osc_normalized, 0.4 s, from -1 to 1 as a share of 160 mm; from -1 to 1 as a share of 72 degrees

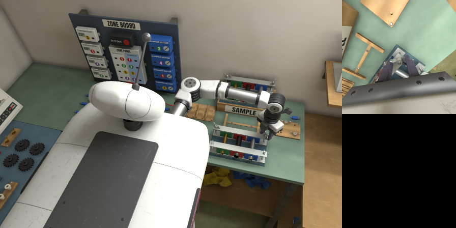R 594 -413 932, 0 0 -100, -65 -76 0, 35. Base. Camera -246 -286 2034, 60 24 -76, 29 -95 -8

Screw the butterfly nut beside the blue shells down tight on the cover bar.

[0.000, 0.000, 0.000, 0.000, 0.000, -0.024, 0.55, 0.000, 0.000, 0.000]
